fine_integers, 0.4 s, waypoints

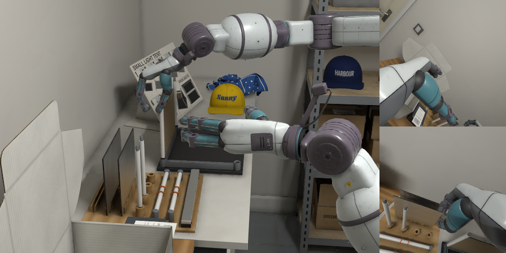R 792 -491 1067, 12 12 -99, 96 -26 9, 19, tips 21 38 153, 34 78 155, 9 78 154. L 633 106 1259, 38 -92 -9, -92 -39 6, 119, tips 21 13 152, 30 -130 154, 6 -130 154. Base. Camera 723 1174 1685, -3 -92 -38, -100 3 -1
79170,-49114,106656,-24609,-19020,-2631,1901,2102,3843,15323,3379,7786,15456,898,7782,15433,63324,10584,125925,15918,-10011,13947,11900,2141,1350,15195,2994,-12956,15361,579,-13006,15449,0,0,0

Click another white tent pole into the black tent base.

82114,-36851,105383,-25950,-19285,-1217,1899,2102,3802,15300,3350,7839,15456,896,7838,15455,63329,10612,125918,15917,-10011,13946,11900,2133,1348,15195,2994,-12955,15362,579,-13005,15450,-8,4,0
